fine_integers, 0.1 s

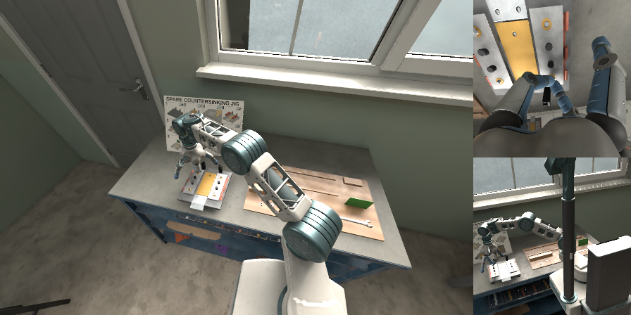R 475 488 70, 0 0 -100, 77 64 0, 0, tips 0 -6 156, 98 0 156, 0 7 157, -98 0 156. Base. Camera 17 182 728, 65 16 -74, 24 -97 0
47547,48845,6993,-13264,-28433,2,0,0,-621,15636,9770,0,15569,0,692,15652,-9763,0,15575,0,0,0

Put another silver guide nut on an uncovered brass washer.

47519,48815,6735,-13268,-28430,7,0,0,1474,14215,9832,0,15512,0,-2365,13277,-9755,0,15582,0,0,2
